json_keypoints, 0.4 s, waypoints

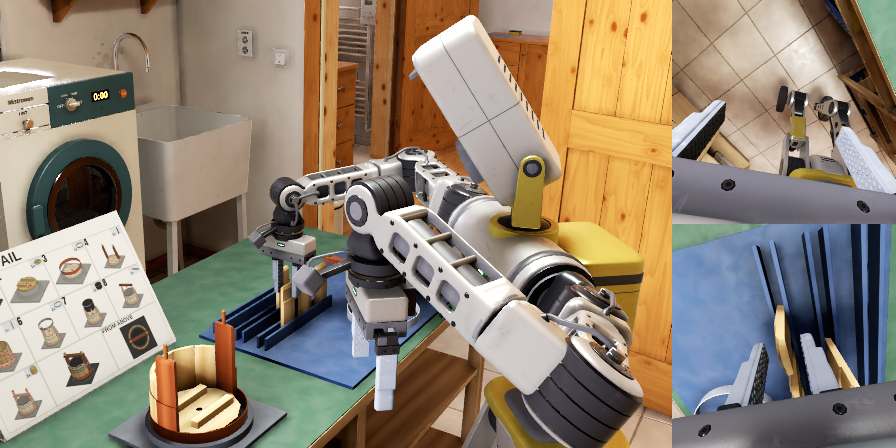R 334 -476 930, 0 0 -100, 74 -67 0, 33. L 330 247 1151, 0 0 -100, 0 -100 0, 110. Base. Camera 537 1050 1638, -18 -92 -34, -98 19 2
{"right": {"points": [333.8, -475.8, 1050.0, 314.0, -457.7, 930.0, 353.6, -493.4, 930.0]}, "left": {"points": [329.5, 247.5, 1271.1, 329.6, 182.5, 1151.1, 329.5, 312.5, 1151.1]}, "base": [0.0, 0.0, 0.000]}

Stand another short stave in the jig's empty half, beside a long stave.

{"right": {"points": [333.6, -475.8, 1041.1, 325.8, -468.8, 921.1, 341.0, -482.5, 921.1]}, "left": {"points": [329.6, 247.4, 1270.8, 329.8, 182.3, 1150.8, 329.6, 312.3, 1150.7]}, "base": [-0.1, 0.0, 0.000]}
